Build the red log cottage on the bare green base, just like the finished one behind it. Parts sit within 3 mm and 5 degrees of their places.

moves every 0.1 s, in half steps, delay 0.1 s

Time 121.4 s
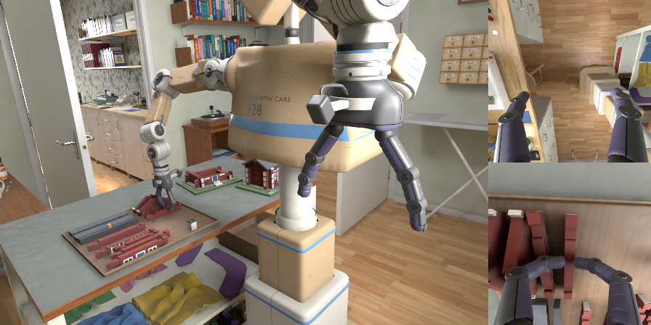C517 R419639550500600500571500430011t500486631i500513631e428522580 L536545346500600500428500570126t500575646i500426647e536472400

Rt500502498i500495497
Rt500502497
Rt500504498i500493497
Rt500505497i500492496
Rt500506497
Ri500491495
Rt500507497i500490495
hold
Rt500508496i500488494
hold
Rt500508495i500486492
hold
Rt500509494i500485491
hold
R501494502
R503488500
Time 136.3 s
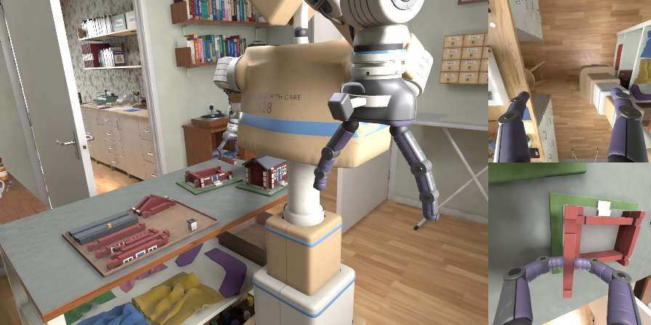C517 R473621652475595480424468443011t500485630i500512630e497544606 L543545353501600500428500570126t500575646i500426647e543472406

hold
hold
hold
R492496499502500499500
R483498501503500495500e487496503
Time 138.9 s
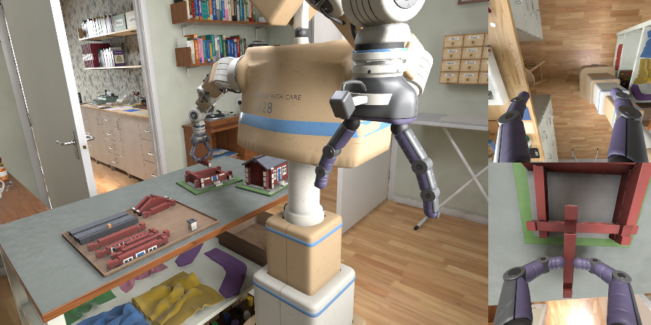C517 R442623656500600500420500440011t500485630i500512630e466533606 L543545353500600500428500570126t500575646i500426647e543472406

R506492498
R512490495
R530490486e477474498
R552492475e453468487
R572494468e439472478
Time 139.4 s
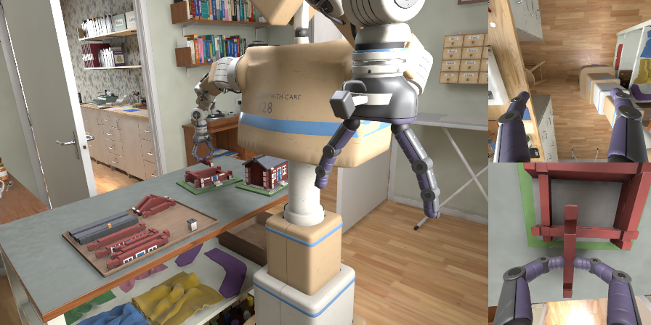C517 R446622654500600500420500440011t500485630i500512630e464530606 L544545354500600500428500570126t500575646i500426647e543472406

R585500465e449484477
R589508467e472498482
R576516472
R551518480
R528514490
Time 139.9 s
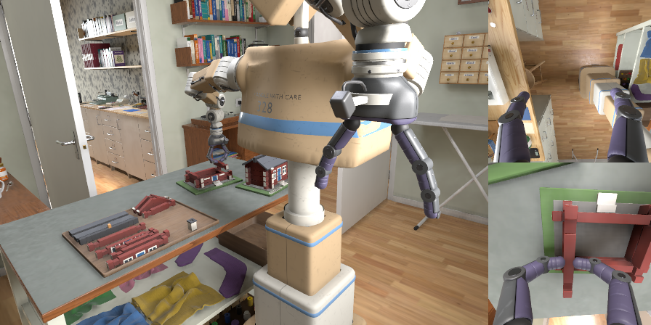C517 R465625646500600500420500440011t500485630i500512630e454526602 L544545353500600500428500570126t500575646i500426647e543472406

hold
hold
R502498499
hold
hold
hold
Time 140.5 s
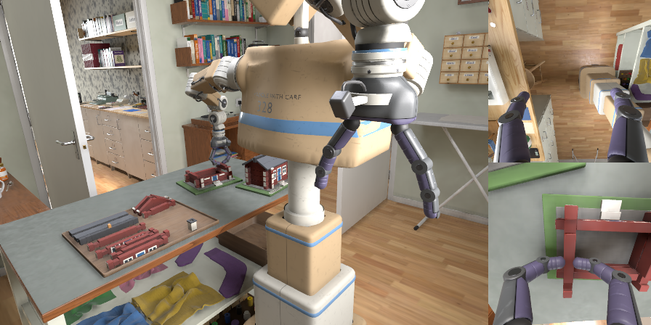C517 R466626645500600500420500440011t500485630i500512630e454527602 L544545353500600500428500570126t500575646i500426647e543472406

hold
R503500500
R502504499
R502510499
R500514500503498500500
R500512500
R503506500
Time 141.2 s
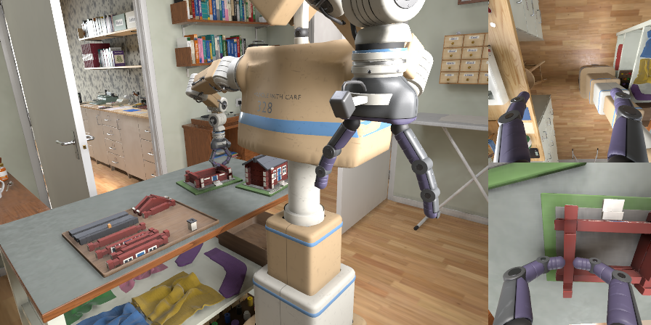C517 R466629645500600500420500440011t500485630i500512630e454528602 L544545354500600500428500570126t500575646i500426647e543472406

R503502500
hold
hold
hold
R503500500t500506497i500490495
R503502500t500499500i500499500
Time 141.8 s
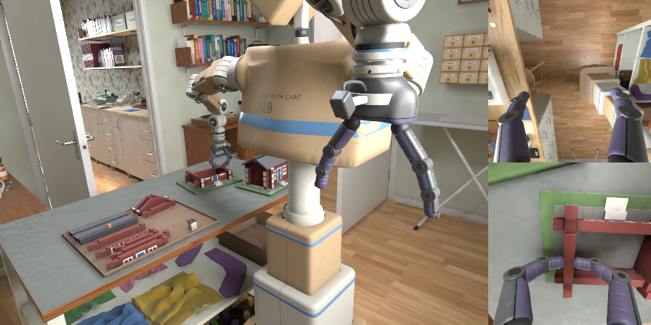C517 R466630645500600501421501439011t500485630i500512630e455529602 L544545354500600500428500570126t500575646i500426647e543472406

Rt500498500i500502500
Rt500496500i500504500
Ri500504500
Rt500498500
Ri500502500
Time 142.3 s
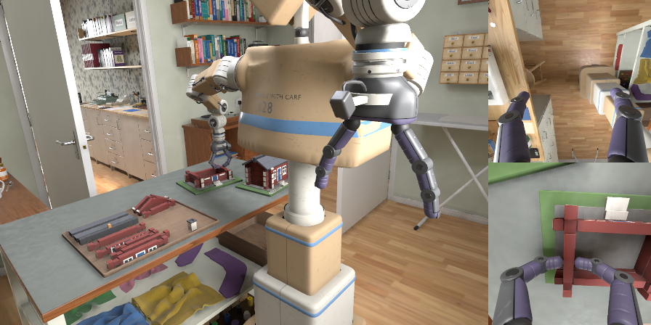C517 R466631645500600501421501439017t500482630i500515630e455529602 L544545354500600500428500570126t500575646i500426647e543472406

hold
Ri500502500
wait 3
R502490499
R502482496498498501500
R497472484498486501500
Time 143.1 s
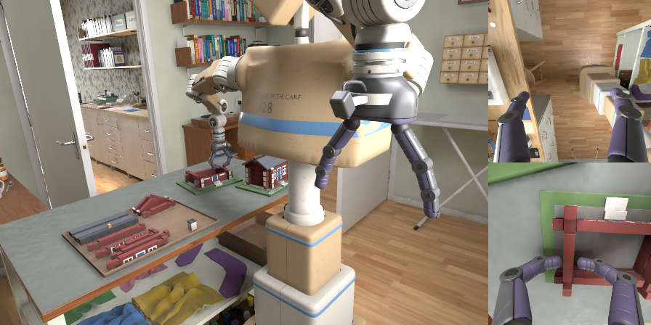C517 R466630645500600501421501439021t500481630i500518630e455529602 L544545354500600500428500570126t500575646i500426647e543472406

R487466466500470500500
R475474442500450500500
R466486422500432500500
R462494412499422498500
R460496406499416498500
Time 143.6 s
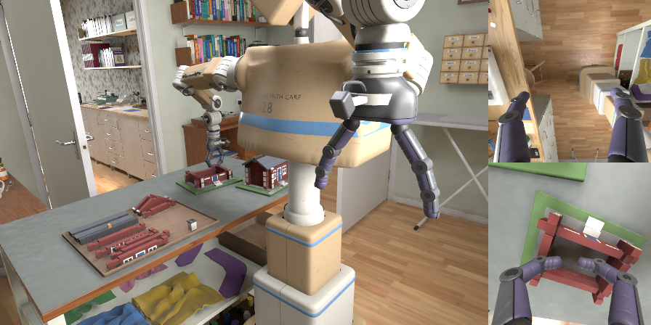C517 R460625632499600501451501413021t500481630i500518630e444520596 L543545353500600500428500570126t500575646i500426647e543472406

R463498406499416498500
R462498409499416498500
R463498413499420498500
R466498422499428498500
R478498446499450498500
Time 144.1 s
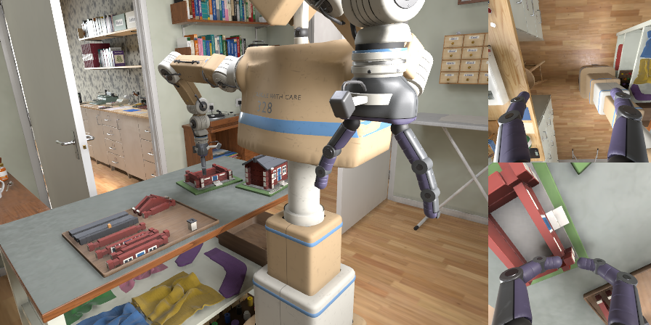C517 R449625608500600501522501402021t500481630i500518630e435507586 L543545353500600500428500570126t500575646i500426647e543472406

R487498466498468501500
R496498485498486501500
hold
hold
R503496500
hold
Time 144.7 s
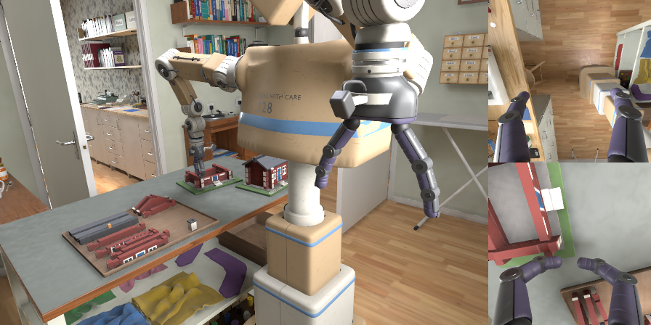C517 R446625601500600500541500409021t500481630i500518630e433504584 L544545353500600500428500570126t500575646i500426647e543472407

hold
Re510494512
Re520486520
hold
Re516488516
Re518486519
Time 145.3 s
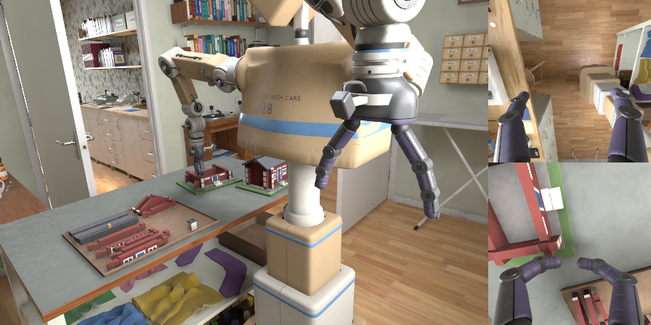C517 R446625602500600500541500409021t500481630i500518630e435502586 L544545354500600500428500570126t500575646i500426647e543472406

Re518492519
hold
Re511494509
hold
hold
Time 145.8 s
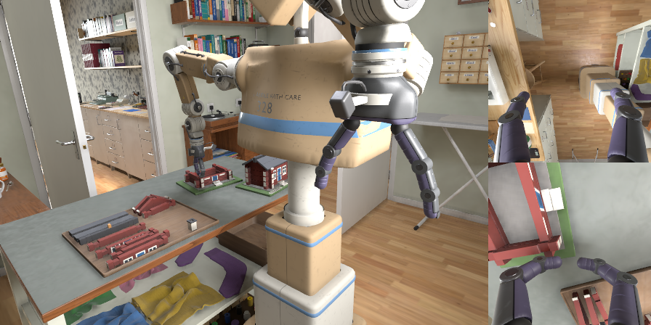C517 R446625601500600500541500409021t500481630i500518630e439500590 L543545353500600500428500570126t500575646i500426647e543472406

hold
hold
R499498490500492500500
R493500477500480500500
R480500451500456500500
R469500429500436500500
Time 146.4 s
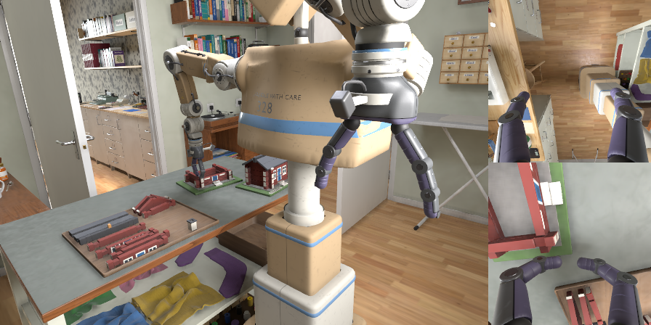C517 R445625598500600500551500414021t500481630i500518630e439500590 L544545354500600500428500570126t500575646i500426647e543472406

R462502412500422500500
R459504401500414500500
R458504400500410500500
R459502404500412500500
R460502403500412500500
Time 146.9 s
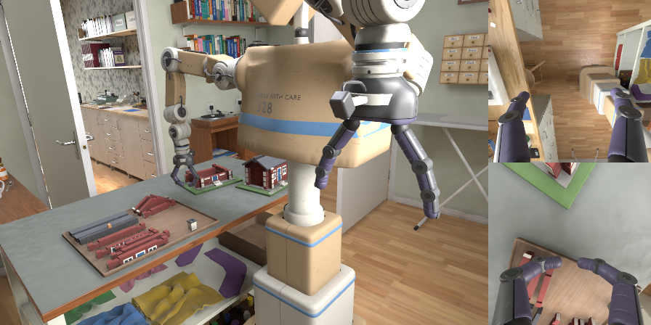C517 R434627574500600500596500470021t500481630i500518630e437501588 L543545353500600500428500570126t500575646i500426647e543472407

R459502404500412500500
R457502403500412500500
R457502403498412501500
R457504403500412503500
R459504404501414502500
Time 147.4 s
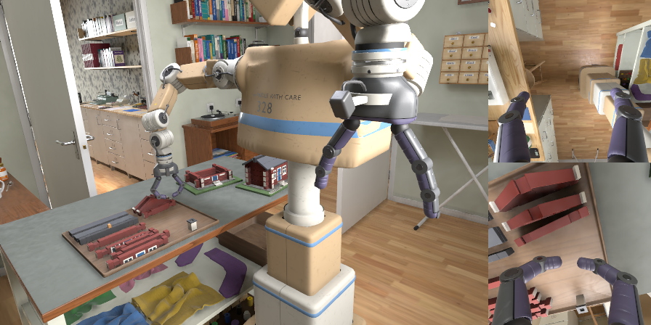C517 R422628549500600499588500548021t500481630i500518630e435517587 L543545353500600500428500570126t500575646i500426647e543472407

R459502401501412502500
R460502403501412502500e474578420
R461504404501412502500e465548406
R460502403501410502500e461524397
R459502401501410502500e460504393
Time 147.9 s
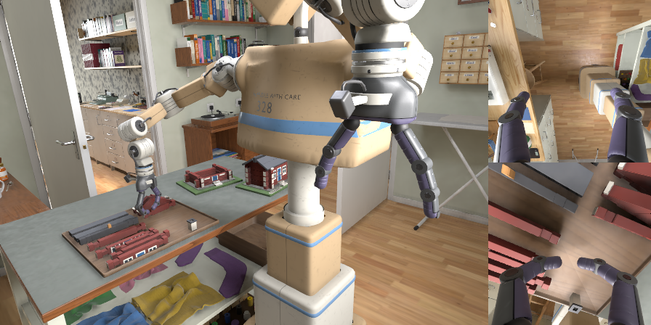C517 R411630523501600500527500596021t500481630i500518630e430539571 L543545353500600500428500570126t500575646i500426647e543472407

R457500403498412501500e465494391
R453500401498410501500e476494384
R457500405500414503500e485490382
R463504413500422503500e494490385
R468506428500434503500e502488394
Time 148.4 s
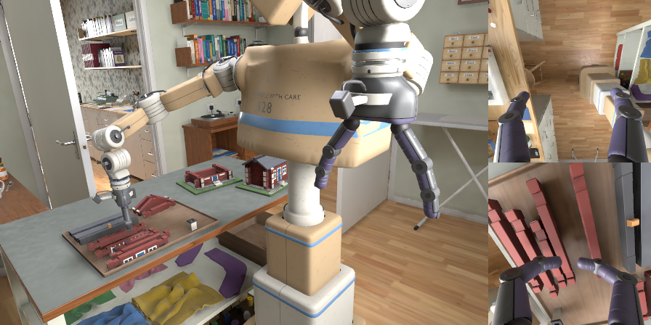C517 R399631497501600500451500587021t500481630i500518630e422539542 L543545353500600500428500570126t500575646i500426647e543472407

R480508454498456501500e507492424
R492506478498478501500
R500502494
hold
hold
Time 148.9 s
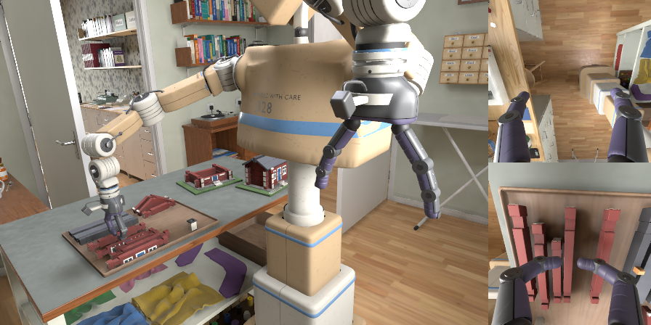C517 R395634489501600500429500570021t500481630i500518630e423537527 L544545353500600500428500570126t500575646i500426647e543472407

hold
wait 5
R505496503
hold
hold
hold
